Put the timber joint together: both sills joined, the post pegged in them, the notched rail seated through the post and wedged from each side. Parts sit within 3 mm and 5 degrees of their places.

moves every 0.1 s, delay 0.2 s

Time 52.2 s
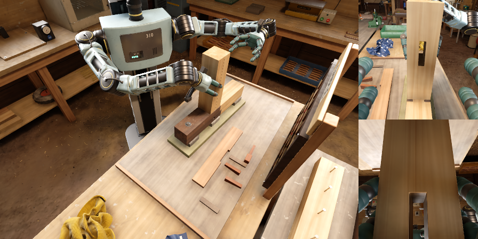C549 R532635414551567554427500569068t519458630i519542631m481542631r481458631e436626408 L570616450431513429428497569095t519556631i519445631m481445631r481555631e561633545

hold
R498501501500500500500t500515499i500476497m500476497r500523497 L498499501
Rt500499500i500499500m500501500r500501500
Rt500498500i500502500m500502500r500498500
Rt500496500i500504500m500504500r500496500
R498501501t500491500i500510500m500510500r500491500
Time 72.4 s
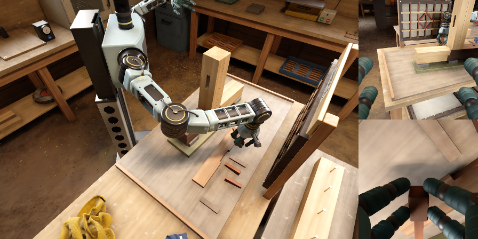C549 R569683378498600509403500475000t519490628i519507626m481517630r481484630e496624356 L512616574551513415415497448095t519556631i519445631m481445631r481555631e418633589

R493495517502476500500t500504498i500493496m500475488r500525488
R493495517502476500500t500498501i500502501m500484494r500516494
R493494517502476500500t500492503i500511504m500494498r500506498
R492495517502478500500t500490503i500514505m500498499r500502499
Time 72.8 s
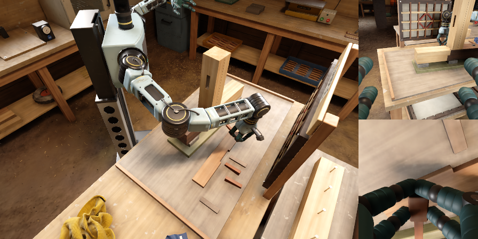C549 R567681383494599510413500450000t519492626i519503624m481516630r481484630e497624356 L512616574551513415415497448095t519556631i519445631m481445631r481555631e418633589

R490496517502481500500t500496502i500507503m500492497r500508497
R488497516502485500500t500509496i500488494m500478490r500522490
R487498515t500521490i500472484m500466481r500534480
R488498512501495500500t500520489i500471482m500464478r500536477
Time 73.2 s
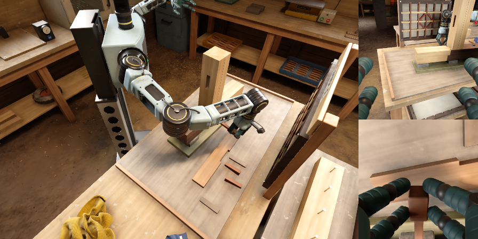C549 R565680388492599510427501432013t519484629i519513628m481517630r481483631e497624357 L512616574551513415415497448095t519556631i519445631m481445631r481555631e418633589

R490499509t500511494i500483489m500467481r500533480
R493499506t500505498i500492496m500475488r500525487
Rt500498501i500501501m500484494r500516493
Rt500492503i500511504m500494498r500507498
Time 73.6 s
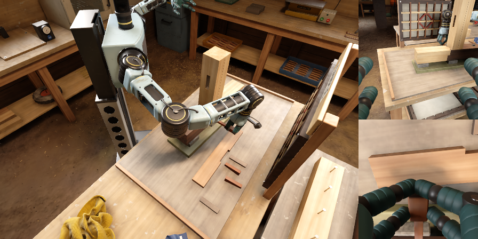C549 R562680392492599511431502427000t519493626i519503624m481516630r481484630e496624356 L511616574551513415415497448095t519556631i519445631m481445631r481555631e418633589

Rt500490504i500514505m500498499r500502499
Rt500496502i500507503m500492497r500508497
Rt500509496i500488494m500478490r500522490
Rt500521489i500472483m500465480r500534480
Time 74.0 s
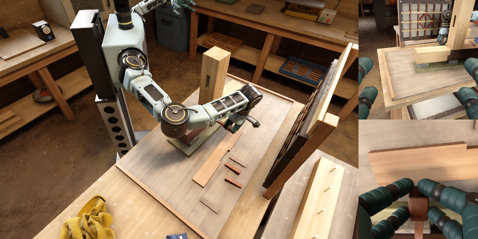C549 R561680393491599511431502427012t519484629i519512628m481518631r481483631e496624356 L512616574551513415415497448095t519556631i519445631m481445631r481555631e418633589

Rt500520489i500471482m500464478r500536478
Rt500512493i500482488m500465479r500535479
Rt500506497i500491495m500473486r500527486
Rt500500501i500499500m500482492r500519492
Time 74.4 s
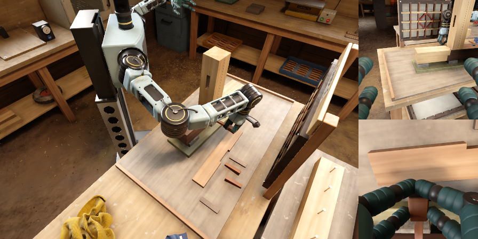C549 R561680393491599511431502427000t519492626i519503624m481516630r481484630e496624356 L512616574551513415415497448095t519556631i519445631m481445631r481555631e418633589

Rt500494503i500508504m500491497r500509497
Rt500490504i500514505m500498499r500502499
Rt500492503i500512504m500496499r500504499
Rt500505498i500494497m500482493r500518493
Rt500518492i500476487m500469484r500531484
Rt500522488i500469481m500463478r500537477
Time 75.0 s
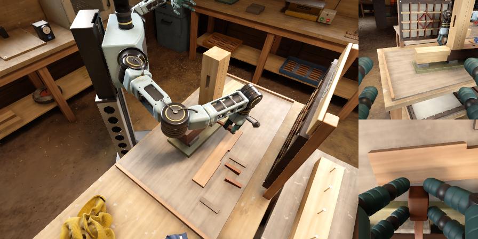C549 R561680393491599511431502427013t519485630i519513628m481517630r481483631e496624356 L512616574551513415415497448095t519556631i519445631m481445631r481555631e418633589

Rt500514492i500479486m500465478r500535478
Rt500508495i500487492m500470483r500530483
R499500500501499501500t500502499i500496498m500478490r500522490
R498500500502499503500t500496502i500505502m500488495r500513495
R498501501503499504500t500490504i500514505m500498499r500503499
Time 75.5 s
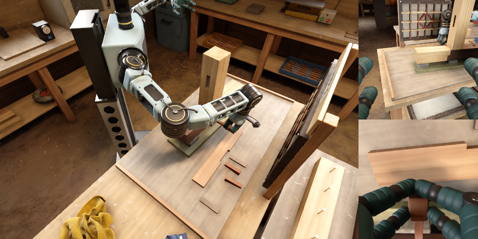C549 R561680393491599511431502427000t519492626i519503624m481516630r481484630e496624356 L512616574551513415415497448095t519556631i519445631m481445631r481555631e418633589

R497501502504499504500i500514505r500502499
R496500504t500498501i500504502m500490497r500509497
R495500504t500512495i500484493m500476489r500523489
R494499504t500522489i500470482m500464479r500535479
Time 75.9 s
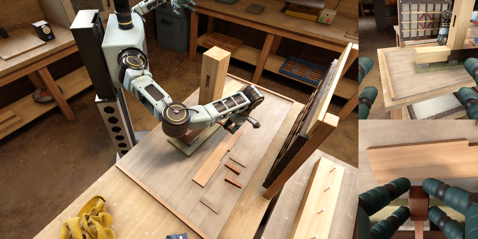C549 R560680394487598514432502427015t519483630i519514628m481518630r481483631e497625356 L512616574551513415415497448095t519556631i519445631m481445631r481555631e418633589

R494499504t500520489i500472482m500464478r500537477
R495499503t500510494i500485490m500468481r500532481
R496500503t500504498i500494496m500476488r500524488
R496500503t500497501i500503501m500485494r500515494
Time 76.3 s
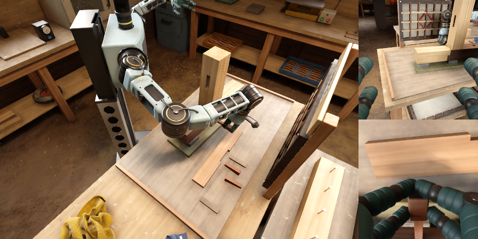C549 R559680395487598515432502427000t519493626i519503624m481516630r481484630e496625356 L512616573551513415415497448095t519556631i519445631m481445631r481555631e418633589

Rt500491504i500512505m500495499r500505499
Rt500490504i500514505m500498499r500502499
Rt500497501i500504502m500490496r500510496
Rt500511495i500486493m500475488r500524488
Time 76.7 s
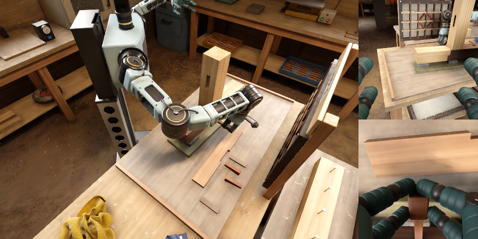C549 R559680395487598515432502427009t519486629i519510627m481518631r481483631e496625356 L512616573551513415415497448095t519556631i519445631m481445631r481555631e418633589

Rt500522488i500472483m500463478r500535478
Rt500520490i500473483m500463477r500536477
Rt500515492i500481488r500534478
R499500500t500514493i500484490m500464479r500533480
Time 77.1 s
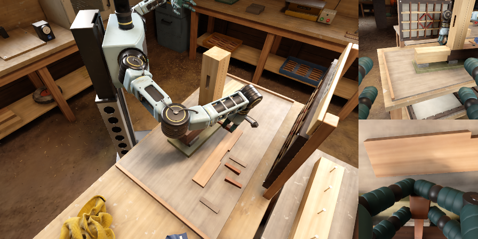C549 R559680395487598515432502427000t519491626i519501623m481517630r481486630e496625356 L512616573551513415415497448095t519556631i519445631m481445631r481555631e418633589

R500500499m500465479r500532480
R502500497i500484491m500465480r500532481
R503500496m500466480r500531481
R504500496t500514494m500466481r500531482
Rt500513494i500485491m500467481
R501499498m500468482r500530483
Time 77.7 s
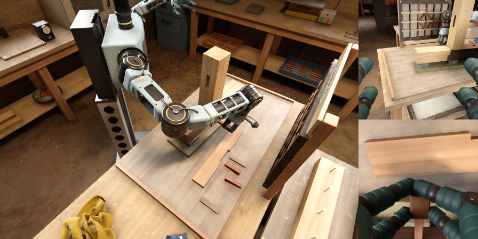C549 R560680394487598515432502426000t519492627i519501624m481517630r481485630e496625356 L511616574551513415415497448095t519556631i519445631m481445631r481555631e418633589

Rt499511495i500487493m500470484r500528485
Rt499510496i500489494m500472486r500526487
Rt499509496i500491495m500474487r500524488
Rt500508497i500492496m500475489r500523489
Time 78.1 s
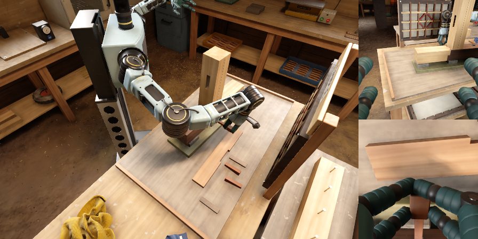C549 R560680394487598515432502427000t519492627i519502625m481517630r481485630e497625356 L512616574551513415415497448095t519556631i519445631m481445631r481555631e418633589

Rt500507497i500493497m500477490r500521490
R500500500501499501500t500506497i500494497m500478490r500520490
R500501500502498502500i500495498m500479491r500519492
R502502502503495503500t500505498i500496498m500480492r500518492
R503503503505492505500t500504498
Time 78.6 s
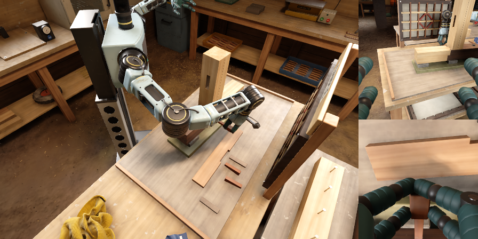C549 R560680394486598515432502426000t519491628i519503625m481517630r481485630e497625357 L512616574551513415415497448095t519556631i519445631m481445631r481555631e418633589

R503504504505492505500i500496498m500481492r500517492
R502503505505493505500
R500502504503495503500i500497498
R499502504i500496498
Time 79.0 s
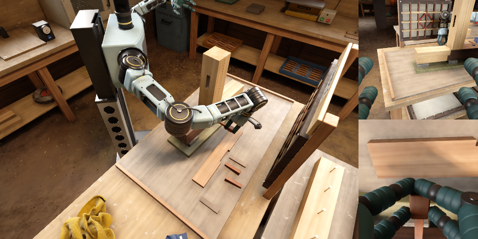C549 R561681395480596519438502422000t519491628i519503625m481518630r481485630e500626360 L512616574551513415415497448095t519556631i519445631m481445631r481555631e418633589

Rr500518492
R498501502500500500500m500480492
R498500501499502499500i500495498
R497499500498503498500
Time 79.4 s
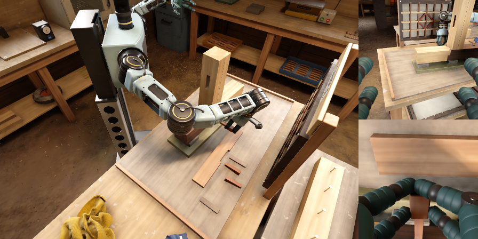C549 R561682396478595520440503420000t519491628i519503625m481518630r481485630e501627361 L512616574551513415415497448095t519556631i519445631m481445631r481555631e418633589

R496497499498504497500
R494496499497504497500e492493492
R493495498497505496500
R493494498496506496500
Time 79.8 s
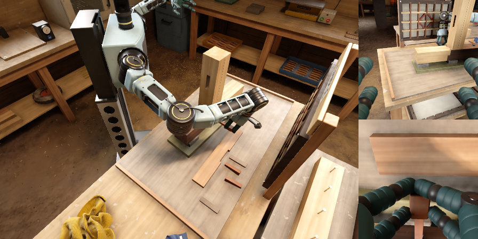C549 R561681396480596519438502421000t519491628i519503625m481517631r481485630e499626359 L512616574551513415415497448095t519556631i519445631m481445631r481555631e418633589

R493495498497505496500
R495495498497504497500
R496496499498503498500
hold
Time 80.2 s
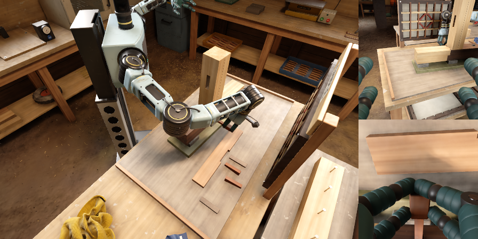C549 R559680396485598516434502425000t519491628i519503625m481517631r481485630e497624356 L511616574551513415415497448095t519556631i519445631m481445631r481555631e418633589

hold
hold
hold
R498500500
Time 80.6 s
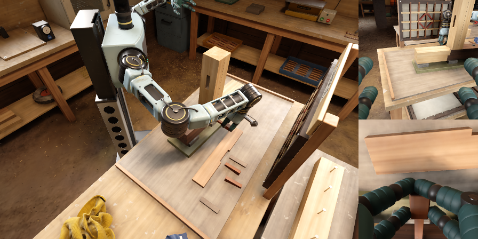C549 R558679396487598515432502426000t519491628i519503625m481517631r481485630e496624356 L512616574551513415415497448095t519556631i519445631m481445631r481555631e418633589

R497500502
R494500505
R491499507501500500500
R490499508
R489499509t500505498
R490499508
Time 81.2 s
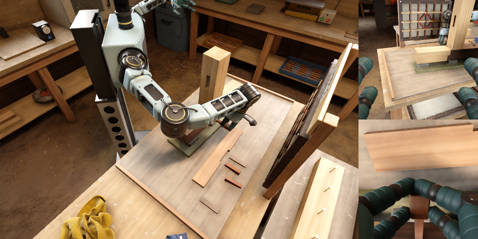C549 R557679397487598515432502426000t519491628i519503625m481518631r481485630e495624355 L512616574551513415415497448095t519556631i519445631m481445631r481555631e418633589

R490499508
R489499509
R488500510501500501500
R488499510i500496498
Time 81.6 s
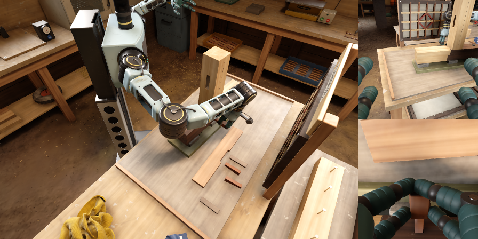C549 R554679400487598515433502426000t519491628i519503625m481518631r481485630e494624354 L512616574551513415415497448095t519556631i519445631m481445631r481555631e418633589

R488499510
R490499509
R491499507
R493499506t499504498m500481492
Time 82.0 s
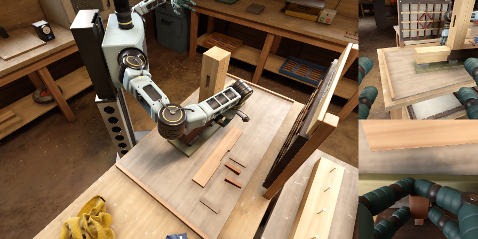C549 R551679403486598516432502426000t519491628i519503625m481518631r481485630e493624354 L512616574551513415415497448095t519556631i519445631m481445631r481555631e418633589

R495499504r500517492
hold
R497498501
Rt500505498m500480491r500518492
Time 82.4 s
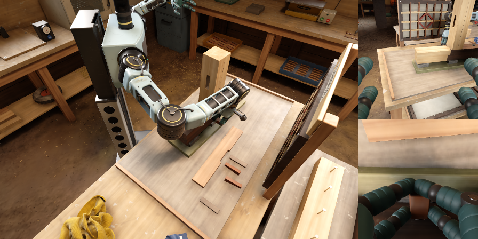C549 R549679405486598516432502426000t519491628i519503625m481518631r481485630e493624353 L512616574551513415415497448095t519556631i519445631m481445631r481555631e418633589

hold
Ri500495498
hold
Ri500496498m500480492
Rt499500500i500502501m500486495r500512495
Rt500491502i500513504m500498499r500500499
Rt500485503i500521505m500506500r500491501
R499499500t500484503i500522505m500508500r500490501
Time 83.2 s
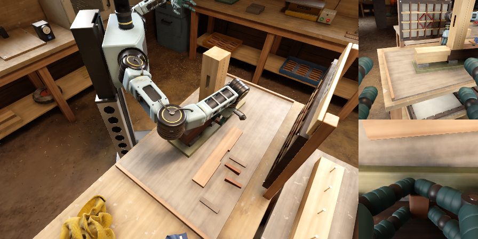C549 R549679405486598516432502426000t519490628i519505626m481518631r481484630e493624353 L512616574551513415415497448095t519556631i519445631m481445631r481555631e418633589

Ri500519503m500508500r500490501
Rt500496500i500508501m500504500r500495500
Rt500499500i500501500r500499500
hold
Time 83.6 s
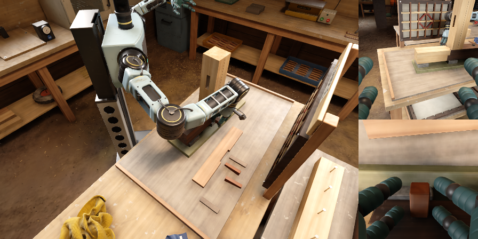C549 R549679405486598516432502426037t519475631i519527631m481525631r481474631e493624353 L511616574551513415415497448095t519556631i519445631m481445631r481555631e418633589

hold
R500497498t500497500i500502500m500503500r500497500
R502494496r500497500
R506489493t500498500
R508484490
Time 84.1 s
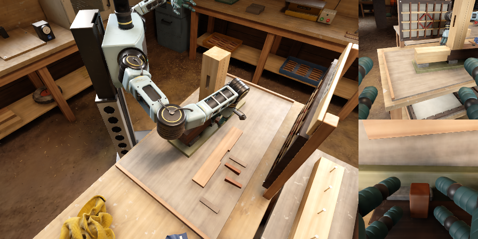C549 R549679405486598516432502426038t519473631i519527631m481527631r481473631e493624353 L511616574551513415415497448095t519556631i519445631m481445631r481555631e418633589

R508479484
R503477478
R494477469
R483478461
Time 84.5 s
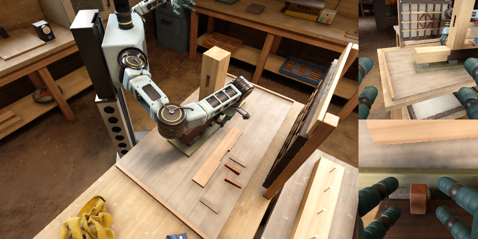C549 R551673401486598516432502426040t519472631i519528631m481528631r481472631e493622353 L512616574551513415415497448095t519556631i519445631m481445631r481555631e418633589

R471481454
R463482449499500500500
R459483446
R457484445
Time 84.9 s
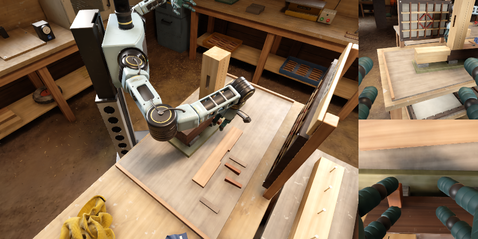C549 R545667388487598516432503426040t519472631i519528631m481528631r481472631e483618347 L512616574551513415415497448095t519556631i519445631m481445631r481555631e418633589

R458485447
R461486452
R469489462
R477492472
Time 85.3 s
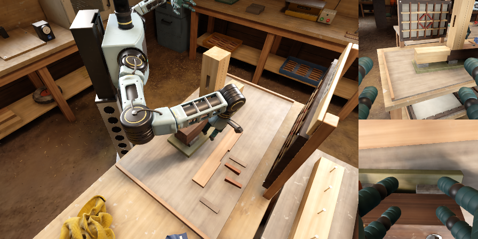C549 R532662372487598515432503426040t519472631i519528631m481528631r481472631e466612342 L511616574551513415415497448095t519556631i519445631m481445631r481555631e418633589

R486495483
hold
hold
hold
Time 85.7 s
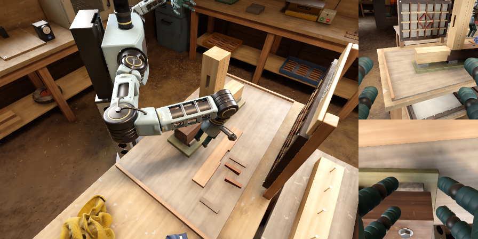C549 R527660365486598515432502426040t519472631i519528631m481528631r481472631e459610341 L511616574551513415415497448095t519556631i519445631m481445631r481555631e418633589

hold
hold
B497498500
B487493500
B474485501
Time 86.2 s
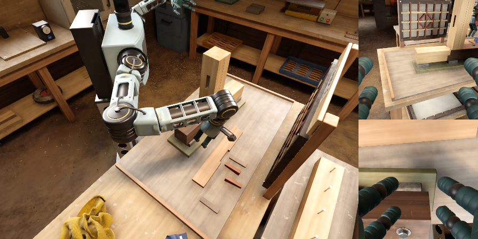C549 R526660364486598515432502426040t519472631i519528631m481528631r481472631e459610341 L512616574551513415415497448095t519556631i519445631m481445631r481555631e418633589

B461477501
B453473501
B451472501
B454473501
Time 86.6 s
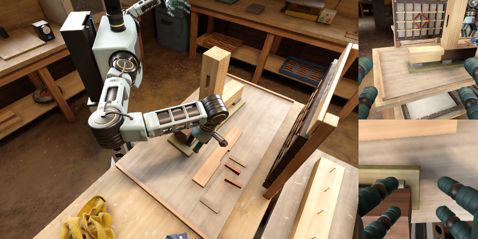C549 R513660354486598515433502426040t519472631i519528631m481528631r481472631e445610331 L497616563552513415415497448095t519556631i519445631m481445631r481555631e403633579

B461477501
B472484500
B486492500
hold
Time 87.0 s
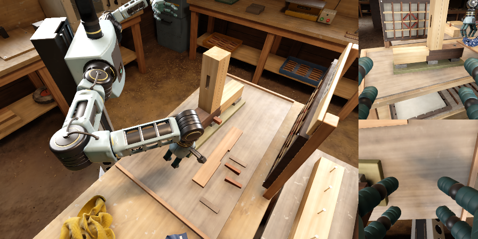C549 R497660342486598516433502426040t519472631i519528631m481528631r481472631e431610319 L481615551552513416415498447095t519556631i519445631m481445631r481555631e388633567

hold
hold
hold
hold
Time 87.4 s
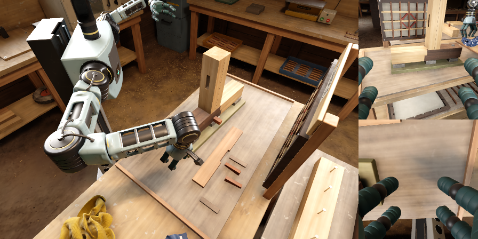C549 R498660343486598515433502426040t519472631i519528631m481528631r481472631e430610319 L482616552552513415415497447095t519556631i519445631m481445631r481555631e387633566

hold
hold
hold
hold
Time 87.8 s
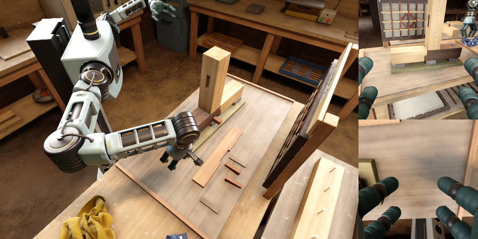C549 R497660342486598515433502426040t519472631i519528631m481528631r481472631e430610319 L481615551552513415415497448095t519556631i519445631m481445631r481555631e387633566

hold
hold
R501500501500498499500t500491500i500509500m500508500r500491500
R505502504500496499500t500483500i500517500m500517500r500483500
R511504509500491498500
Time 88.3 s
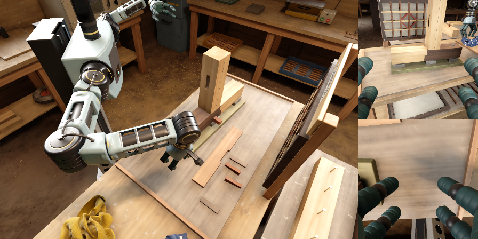C549 R497660342486598515433502426040t519472631i519528631m481528631r481472631e430610319 L481616551552513415415497448095t519556631i519445631m481445631r481555631e387633566

R517506513501487497500m500511500
R524508518501482496500
R528509521501478495500
R531510523501476494500
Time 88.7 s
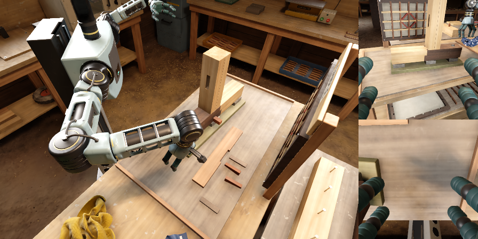C549 R501661345487598514440503420072t519456631i519544631m481544631r481456631e435612319 L481616551552513415415497447095t519556631i519445631m481445631r481555631e387633566

R532511524501475494500
R532511524500475494500
R532511524500475494500
R532511524500475494500
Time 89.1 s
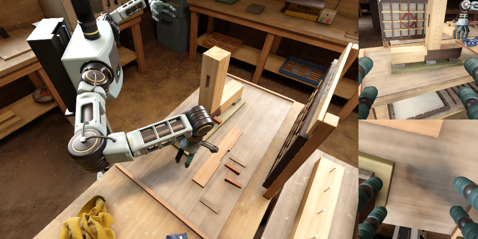C549 R510665352488599512463507408073t519455631i519545631m481545631r481455631e446616322 L481616551552513415415497447095t519556631i519445631m481445631r481555631e387633566

R532511524500476495500
R532511524500475495500
R532510524500475495500
R532510524500475495500
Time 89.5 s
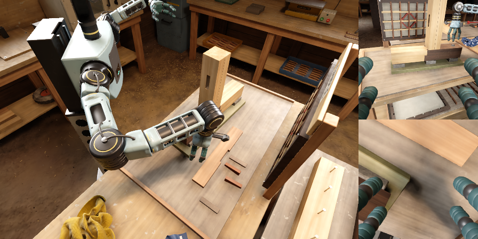C549 R521668359491599509489508401073t519455631i519545631m481545631r481455631e456620326 L481616551552513415415497447095t519556631i519445631m481445631r481555631e387633566

R532510524500475495500
R532511524499475495500
R532511524499475495500
R532511524499475496500
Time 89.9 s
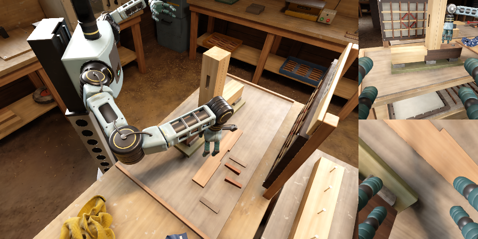C549 R531672366493599507516508402073t519455631i519545631m481545631r481455631e466623333 L481616551552513415415497447095t519556631i519445631m481445631r481555631e387633566

R532511524499475496500
R532511524499475496500
R532511524498475496500
R532511524498475496500
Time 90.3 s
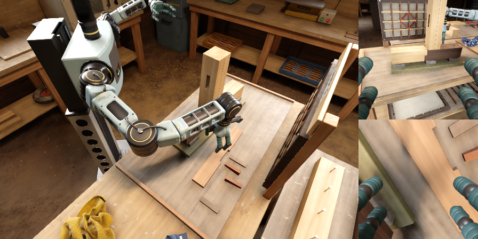C549 R542675374495600505542506409073t519455631i519545631m481545631r481455631e475625342 L481616551552513415415497447095t519556631i519445631m481445631r481555631e387633566

R532511524498475496500
R531510522498476496500
R528509520498478497500
R522507515499483497500
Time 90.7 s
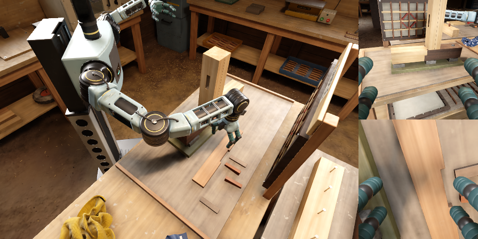C549 R552679381497600502565503424073t519455631i519545631m481545631r481455631e483626353 L481616551552513415415497447095t519556631i519445631m481445631r481555631e387633566

R515505511499488498500
R509503506499493498500
hold
hold
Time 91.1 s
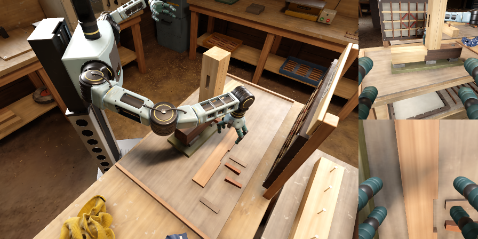C549 R559681386499600500577501437073t519455631i519545631m481545631r481455631e487626360 L481616551552513415415497447095t519556631i519445631m481445631r481555631e387633566

hold
hold
R499501499
R499503499501500500500
R499508499
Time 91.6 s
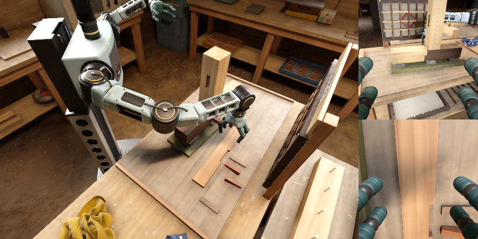C549 R560682387500600499579499438073t519455631i519545631m481545631r481455631e487626361 L481616551552513415415497448095t519556631i519445631m481445631r481555631e387633566

R499512499
R499518499
R499522499
R499525499
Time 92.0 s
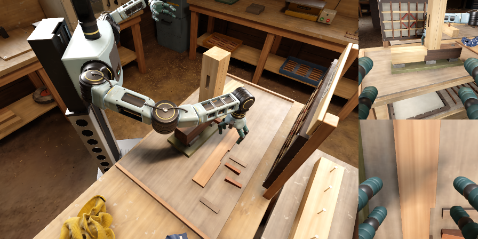C549 R560685387500600500579500438073t519455631i519545631m481545631r481455631e487627361 L481616551552513415415497448095t519556631i519445631m481445631r481555631e387633566

R499525499
R499523499
R499519499t500505500i500495500m500495500r500505500
R499514499
